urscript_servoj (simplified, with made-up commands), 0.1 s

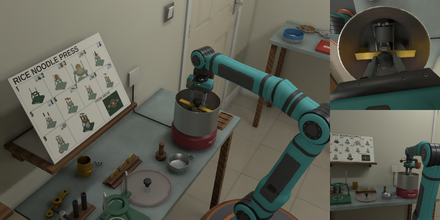R joints 21 -19 112 0 87 64, 434 -146 206, 0 0 -100, 100 8 0, 40. Camera -34 1256 1189, 33 -75 -58, -89 -44 6
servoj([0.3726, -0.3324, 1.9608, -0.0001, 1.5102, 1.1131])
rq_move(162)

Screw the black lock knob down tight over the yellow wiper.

servoj([0.3728, -0.3319, 1.9603, -0.0006, 1.5112, 1.2436])
rq_move(184)
